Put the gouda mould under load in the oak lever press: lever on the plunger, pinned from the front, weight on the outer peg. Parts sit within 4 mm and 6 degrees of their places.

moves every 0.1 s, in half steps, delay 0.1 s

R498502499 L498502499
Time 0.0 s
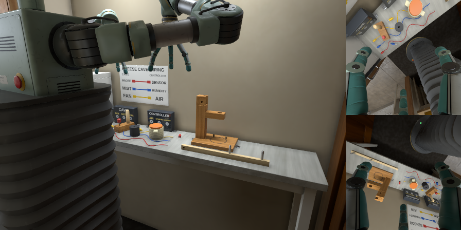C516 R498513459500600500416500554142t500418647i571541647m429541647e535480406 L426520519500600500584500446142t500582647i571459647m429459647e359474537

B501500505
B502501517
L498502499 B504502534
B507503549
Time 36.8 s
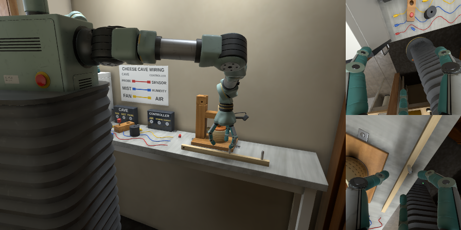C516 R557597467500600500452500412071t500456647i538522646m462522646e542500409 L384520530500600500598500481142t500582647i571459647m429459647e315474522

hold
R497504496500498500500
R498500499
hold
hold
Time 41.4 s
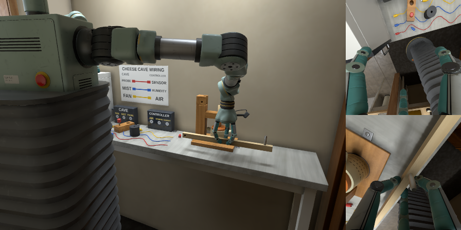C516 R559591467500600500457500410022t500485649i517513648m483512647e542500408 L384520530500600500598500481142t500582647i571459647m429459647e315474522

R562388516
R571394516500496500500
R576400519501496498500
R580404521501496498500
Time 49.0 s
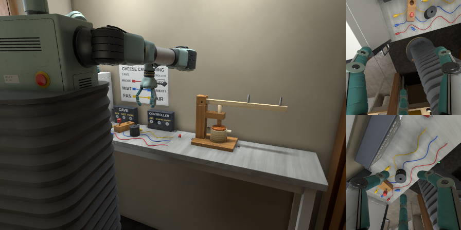C516 R463568538492600498470496405070t500457647i537522647m463522647e512508485 L384520530500600500598500481142t500582647i571459647m429459647e315474522

R375554541500496496500
R374556538503498495500
R376556535503498495500
R383554532504498493500
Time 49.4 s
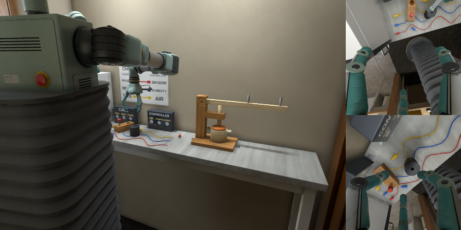C516 R442578546495600498472496404070t500457647i537522647m463522647e493513497 L384520530500600500598500481142t500582647i571459647m429459647e315474522

R393550526503498495500
R412540520505498496500
R436530513504498497500
R465518506
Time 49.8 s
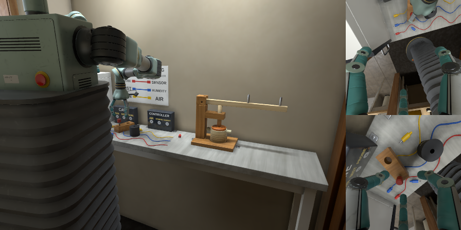C516 R423586552499600499473499404070t500457647i537522647m463522647e473518503 L383520530500600500598500481142t500582647i571459647m429459647e315474522

hold
hold
hold
hold
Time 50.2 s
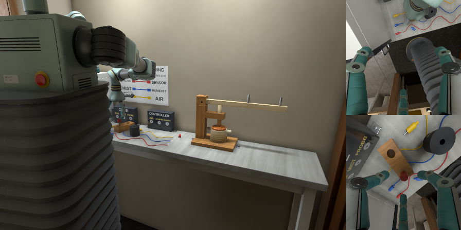C516 R419588553500600500474500404070t500457647i537522647m463522647e468519504 L383520530500600500598500480142t500582647i571459647m429459647e315474522

hold
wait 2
R504502497
R505502496
hold
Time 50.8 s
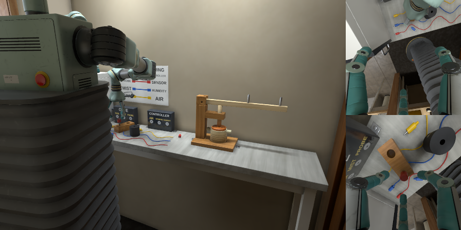C516 R419588553499600500474500404070t500457647i537522647m463522647e469519504 L383520530500600500598500481142t500582647i571459647m429459647e315474522

hold
hold
R501516498501500498500t500503500i498498500m502499500
R501530498t500511500i490494500m510495500
R501538498t500512500i489493500m511494500
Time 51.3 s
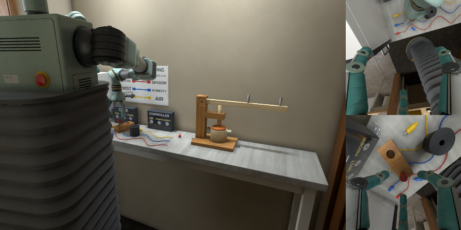C516 R419589553500600500474500404070t500457647i537522647m463521647e469519504 L383520530500600500598500481142t500582647i571459647m429459647e315474522

R502534496t500512500i489493500m511494500
R502524496t500503499i497498499m503498499
Rt500508498i490494497m509494497
Rt500501499i498499499m502499499
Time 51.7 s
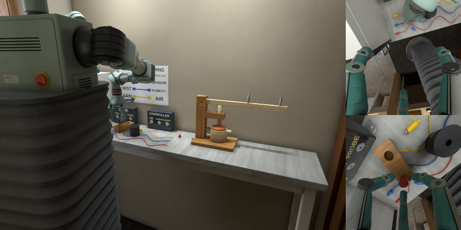C516 R419594553500600500474500404044t500470647i526515647m474515647e467522503 L383520530500600500598500481142t500582647i571459647m429459647e315474522

Rt500507498i491495497m509495497
Rt500500501i501501501m500500501
Rt500502500i496498499m503498500
Rt500499502i501501502m499501502
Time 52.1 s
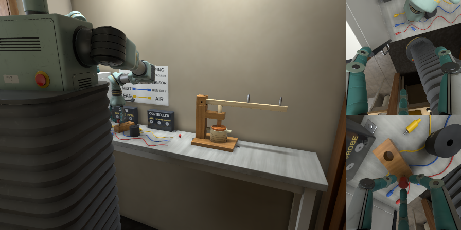C516 R419595553500600500474500404031t500475645i519511645m480512644e467523503 L383520530500600500598500481142t500582647i571459647m429459647e315474522

Rt500503501i498499501m502499501
Rm502499501
Rt500505500i497498500m503498500
Rt500505500i496498500m503498500
Rt500505500i496498500m504498500
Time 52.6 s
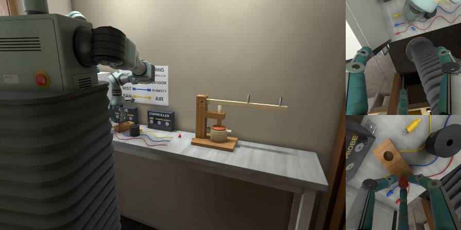C516 R419595553500600500474500404028t500478647i518511646m481511646e467523503 L383520530500600500598500481142t500582647i571459647m429459647e315474522

Rt500505500i496498500m503498500
Rt500505500i496498500m504498500
Rt500501500i501500500m504498500
Rt500504498i495496497m505497497
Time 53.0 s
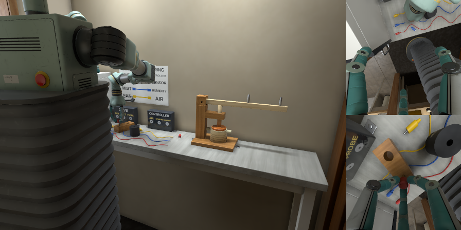C516 R419595553500600500474500404020t500483647i515509647m484509647e467523503 L383520530500600500598500481142t500582647i571459647m429459647e315474522

Rt500510494i487492492m512492492
Rt500512494i484491491m513492492
R499488497i486492492
R499466497i486492493
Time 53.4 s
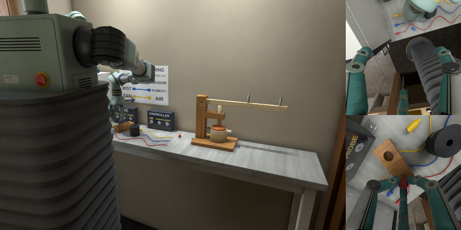C516 R419595553500600500474500404017t500484646i514508646m486508645e467523503 L383520530500600500598500481142t500582647i571459647m429459647e315474522

R501440498
R503424499501500503500
R508416498
R515408497499500506500e529452505
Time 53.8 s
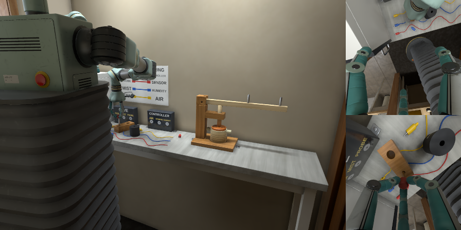C516 R419587553500600500474500404017t500484646i514508646m486508645e469518504 L383520530500600500598500481142t500582647i571459647m429459647e315474522

R520414497499500506500
R518428496501500507500
R514452496
hold
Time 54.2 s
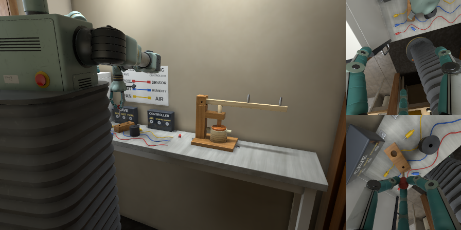C516 R422572553496600501474500404017t500484646i514508646m486508645e475510504 L383520530500600500598500481142t500582647i571459647m429459647e315474522

hold
hold
hold
B498497500
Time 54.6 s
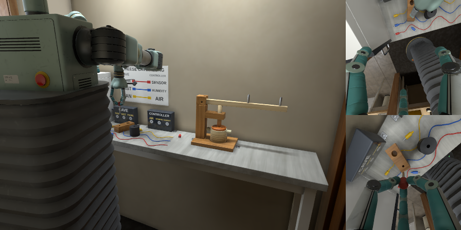C516 R422569553496600501474500404017t500484646i514508646m486508645e477508504 L383520530500600500598500481142t500582647i571459647m429459647e315474522

B492488500
B483475501
B475463501
B470456501
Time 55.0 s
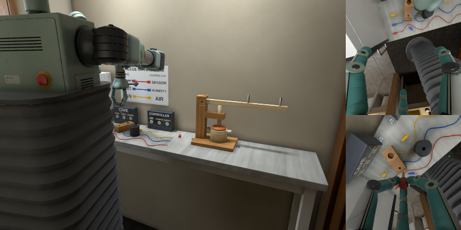C516 R427570548496600500474499403017t500484646i514508646m486508645e481508500 L388521526500600499598499481142t500582647i571459647m429459647e319474518

B468453501
B470455501
B475462501
B482474501
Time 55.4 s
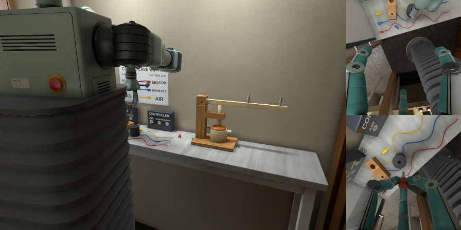C516 R445568529495600501474500403017t500484646i514508646m486508645e497508484 L406519506499600500598501481142t500582647i571459647m429459647e335474501

B491487500
hold
hold
hold
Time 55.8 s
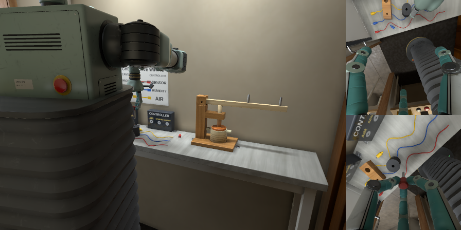C516 R449569526495600501474499403017t500484646i514508646m486508645e502508478 L410520504500600500598500481142t500582647i571459647m429459647e341474495

hold
Ri487491492m511493494
hold
hold
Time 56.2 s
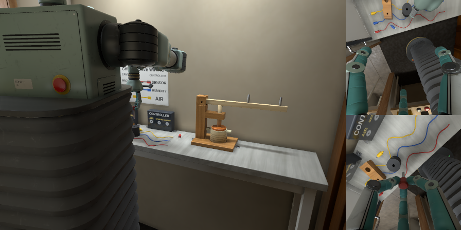C516 R449569526496600501474500403017t500484646i514508646m486508645e503508478 L410520503500600500598500481142t500582647i571459647m429459647e341474495

hold
hold
hold
hold
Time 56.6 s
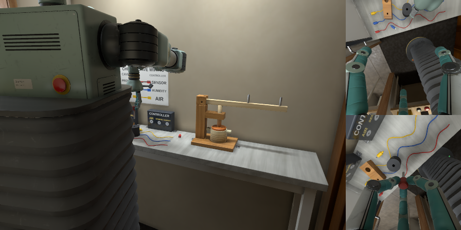C516 R448569526496600501474500403017t500484646i514508646m486508645e503508478 L409520504500600500598500481142t500582647i571459647m429459647e341474495

R522508489504500509500
R546516482511498517500
R575526471519498528500
R591528463524498536500t500512495i486491492m512493494
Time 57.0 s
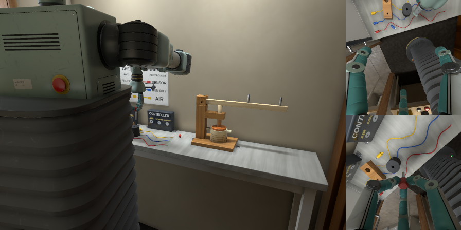C516 R452571525490599504475502403017t500484646i514508646m486508645e508511476 L409520504500600500598500481142t500582647i571459647m429459647e341474495

R601530453525500541500t500513493i484490490m514492492
R601530448525500541500t500515493i482488489m516491491
R599528445528502540500t500516492i481488488m517490490
R595526443528504540500
